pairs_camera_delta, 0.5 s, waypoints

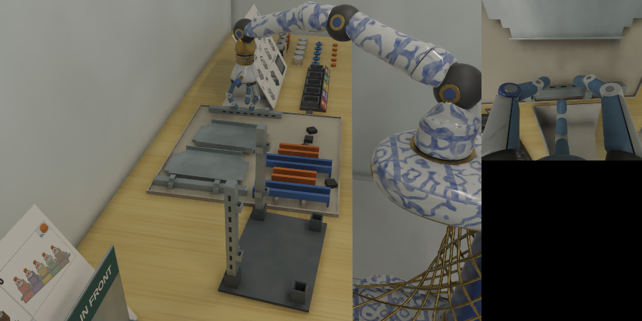R 14 -192 1540, 0 84 55, -70 -39 59, 44, tips 0 -30 146, 27 15 147, -25 15 147. Base. Camera 749, 0 -84 -55

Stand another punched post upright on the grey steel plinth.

position x=+0 y=+0 z=-1 grip=+1 index index_x=+0 index_y=-1 index_z=+0 middle middle_x=+0 middle_y=+0 middle_z=+0 | base forward=+1 left=-22 turn_left=+0.0
